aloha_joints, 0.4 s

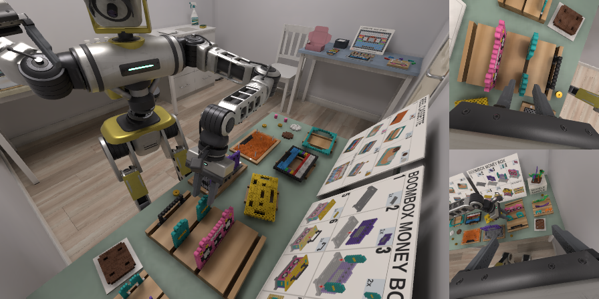R joints 59 144 -7 137 -27 61 9, 248 -255 1196, 64 23 -73, 26 -96 -8, 110. L joints 81 19 -86 92 -98 74 0, 457 -27 887, 9 -29 -95, -95 -30 1, 36. Torso joints 367. Base. Camera 749 -209 1325, -59 50 -64, 63 77 3
[1.421, 0.339, -1.495, 1.614, -1.706, 1.292, 0.003, 0.33, 1.024, 2.511, -0.122, 2.395, -0.466, 1.064, 0.158, 1.00, 0.367, 0.000, 0.000, 0.000]

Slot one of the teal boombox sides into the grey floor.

[1.361, 0.334, -1.531, 1.589, -1.758, 1.232, -0.020, 0.33, 1.024, 2.511, -0.122, 2.396, -0.466, 1.064, 0.158, 1.00, 0.367, 0.000, 0.000, 0.000]
